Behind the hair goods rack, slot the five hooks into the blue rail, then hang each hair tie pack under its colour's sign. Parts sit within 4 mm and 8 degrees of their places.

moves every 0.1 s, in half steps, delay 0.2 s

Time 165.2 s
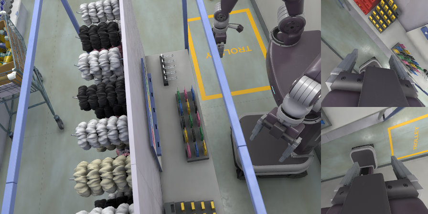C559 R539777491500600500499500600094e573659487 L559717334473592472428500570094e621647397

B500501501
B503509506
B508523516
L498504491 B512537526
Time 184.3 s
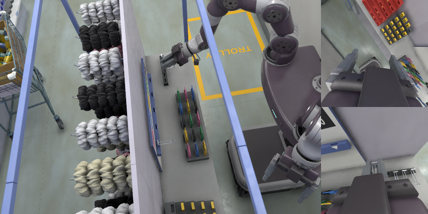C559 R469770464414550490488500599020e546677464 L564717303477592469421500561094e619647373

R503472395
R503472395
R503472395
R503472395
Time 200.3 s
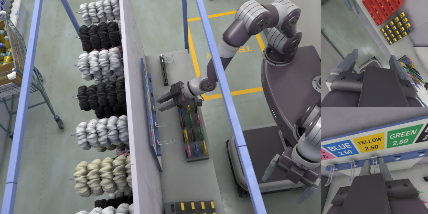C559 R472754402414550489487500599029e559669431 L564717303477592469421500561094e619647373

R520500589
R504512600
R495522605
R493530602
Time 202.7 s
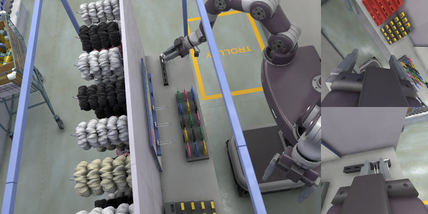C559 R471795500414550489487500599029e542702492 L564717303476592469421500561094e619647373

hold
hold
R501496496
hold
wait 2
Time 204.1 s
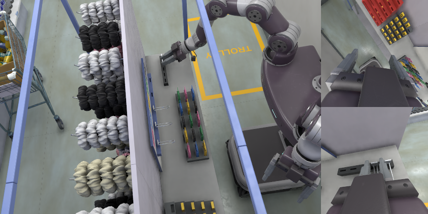C559 R466802499414550489487500599029e539709492 L564717303476592469421500561094e619647373

R500498500500500500483
hold
hold
hold
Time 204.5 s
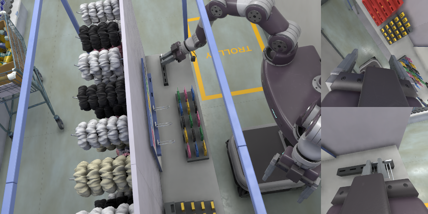C559 R466802499414550489487500599020e539709492 L564717303476592469421500561094e619647373

R502496498
R502484498
R502466498
R502446498
R501430496
R501412484
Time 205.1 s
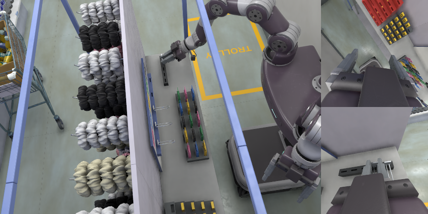C559 R466797499414550489488500599020e540703491 L564717303477592469421500561094e619647373

R502400468
R500404445
R500418425
R499436408
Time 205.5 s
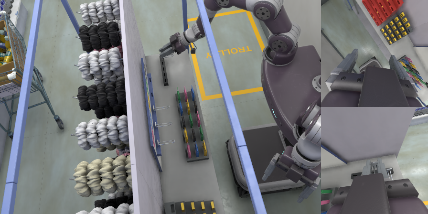C559 R466778494414550489488500599020e545686483 L564717303477592469421500561094e619647373

R499450398
R499458394
R501462394
R502464392
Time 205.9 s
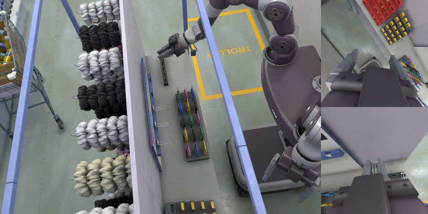C559 R466765474414550489488500599020e550675468 L564717303477592469421500561094e619647373

R500464392
R499464394e515476442
R499462396 Le500500500
R497466398
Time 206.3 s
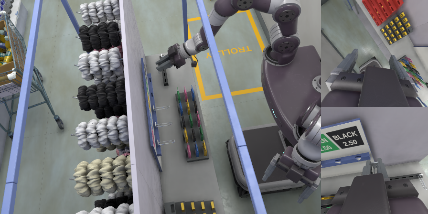C559 R465757450414550489488500599020e554670454 L564717303477592469421500561094e619647373

R494472403
R486482422
R480494441
R481500462
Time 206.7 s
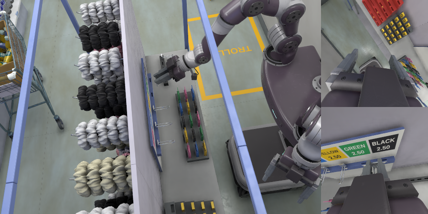C559 R464751428414550489488500599020e556669444 L564717303476592469421500561094e619647373

R486500479
R493500493
R500498500
hold
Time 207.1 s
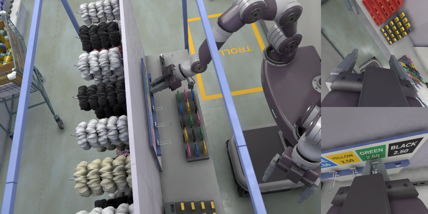C559 R460751420414550489488500599020e553670441 L564717303476592469421500561094e619647373

hold
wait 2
R502498502
R501500504
hold
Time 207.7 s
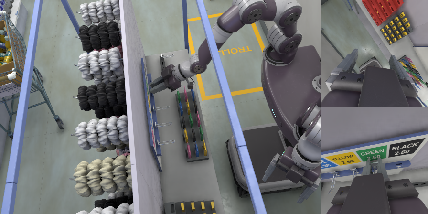C559 R460751420414550489487500599020e553670441 L564717303476592469421500561094e619647373

hold
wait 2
R500502500
R498506498
R500508498
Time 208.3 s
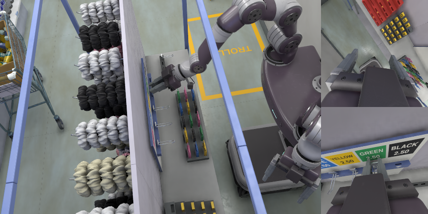C559 R459752421414550489488500599020e553671441 L564717303476592469421500561094e619647373

R502510500
R502510502
R502512500500500500500
R502508500
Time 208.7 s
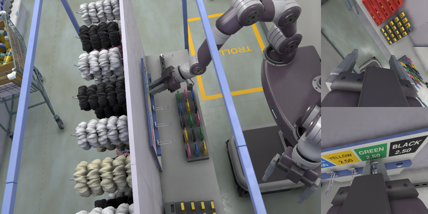C559 R459754420414550489487500599020e552672440 L564717303476592469421500561094e619647373

R502506500
R502508502
R502510502
R502508500
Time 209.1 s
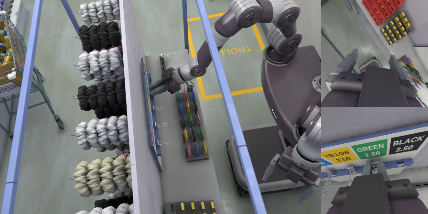C559 R459757420414549489488500599020e550674440 L564717303476592469421500561094e619647373

R502506500
hold
hold
hold
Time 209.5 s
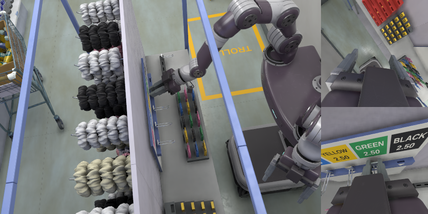C559 R459758420414550489488500599020e550675440 L564717303476592469421500561094e619647373

R502500500500500500510
R502500500500500500509
hold
hold
R504496503
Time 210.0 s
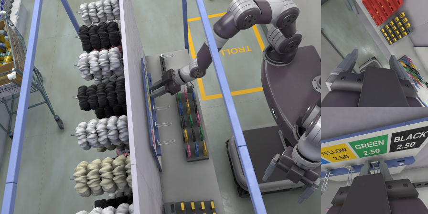C559 R459758420414550489488500599029e550675440 L564717303476592469421500561094e619647373

R514490503
R529482505
R553476510
R572472517
R567476535
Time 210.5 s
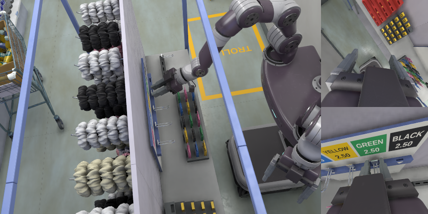C559 R464756421414550489487500599029e555671441 L564717303477592469421500561094e619647373

R551486556
R528498580e515486541
R508508597e498496546
R499520604e485508550
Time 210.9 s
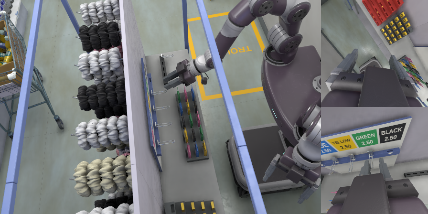C559 R477752430414549489487500599029e563665448 L564717303476592469421500561094e619647373

R495532603e474520552
R494538599e467528555
R492542596e463530556
R490542598
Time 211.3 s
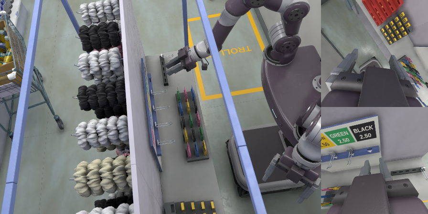C559 R476757453414550488487500599029e558668459 L564717303476592469421500561094e619647373

R492542598
R492542596
R493542594
R491548594
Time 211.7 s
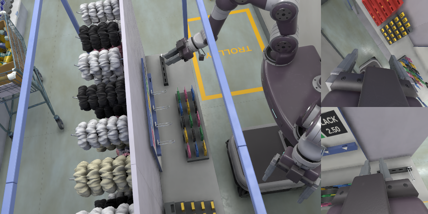C559 R474767474414550488487501599029e551677474 L564717303476592469421500561094e619647373

R490552590
R489560583
R488566575
R490564563
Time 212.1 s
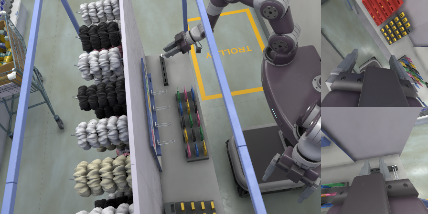C559 R472779494414550488487501599029e546689488 L564717303476592469421500561094e619647373

R491556549
R494538533
R497520518
R499508508
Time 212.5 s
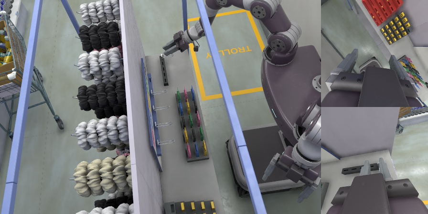C559 R470793507414550488487501599029e544702497 L564717304476592469421500561094e619647373

hold
hold
hold
hold
